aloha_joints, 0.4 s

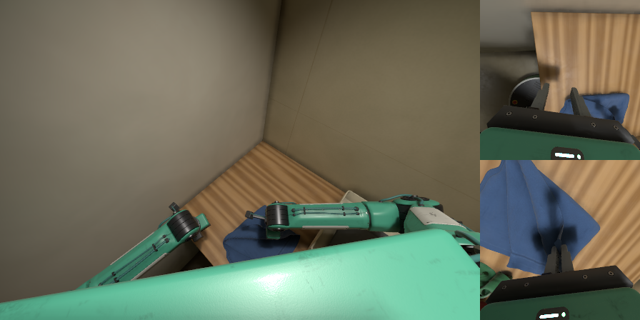R joints 32 44 -85 117 27 -78 1, 357 -170 97, 15 -2 -99, 97 -20 16, 7. L joints 9 31 -54 119 14 -88 84, 379 116 134, 24 -5 -97, 39 -91 15, 44. Torso joints 892. Base. Head -9 52. Camera 128 -12 877, 61 -9 -79, -15 -99 0
[0.149, 0.541, -0.945, 2.082, 0.248, -1.528, 1.462, 0.40, 0.561, 0.763, -1.492, 2.038, 0.468, -1.354, 0.013, 0.06, 0.892, 0.000, 0.000, 0.000, -0.151, 0.902]

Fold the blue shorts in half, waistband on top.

[0.149, 0.541, -0.945, 2.082, 0.248, -1.528, 1.462, 0.40, 0.539, 0.811, -1.582, 2.120, 0.284, -1.304, -0.082, 0.07, 0.892, 0.000, 0.000, 0.000, -0.149, 0.905]
